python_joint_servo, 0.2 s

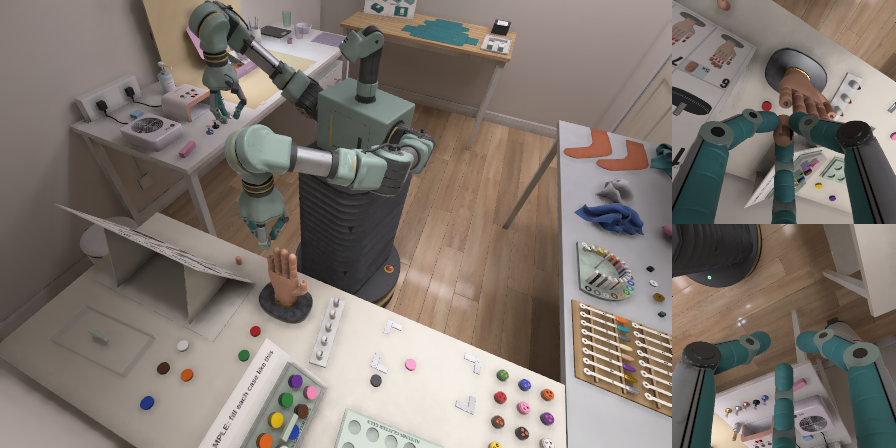R joints 149 46 -114 104 -91 125 -127, 375 -252 322, 0 1 -100, 74 -67 -1, 28, tips 0 -22 147, 19 11 147, -19 11 146. L joints 114 16 -92 54 -125 137 152, 591 143 260, -1 0 -100, -96 29 0, 13, tips 0 14 146, 12 -7 146, -13 -8 146. Torso joints 215. Base. Camera 891 552 844, -55 -40 -73, -63 77 6
right.servo_j([2.592, 0.795, -1.988, 1.823, -1.591, 2.181, -2.224])
right.gripper.move(0.028)
right.move_thumb(0.000, -0.022, 0.147)
right.move_index(0.019, 0.011, 0.147)
right.move_middle(-0.019, 0.011, 0.146)
left.servo_j([1.998, 0.288, -1.608, 0.951, -2.183, 2.392, 2.648])
left.gripper.move(0.013)
left.move_thumb(0.000, 0.014, 0.146)
left.move_index(0.012, -0.007, 0.146)
left.move_middle(-0.013, -0.008, 0.146)
torso.move(0.215)
base.move(0.000, 0.000, 0.000)

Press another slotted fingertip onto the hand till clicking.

left.servo_j([1.996, 0.294, -1.608, 0.955, -2.183, 2.390, 2.647])
left.gripper.move(0.000)
left.move_thumb(0.000, 0.005, 0.142)
left.move_index(0.002, -0.001, 0.140)
left.move_middle(-0.002, -0.001, 0.140)
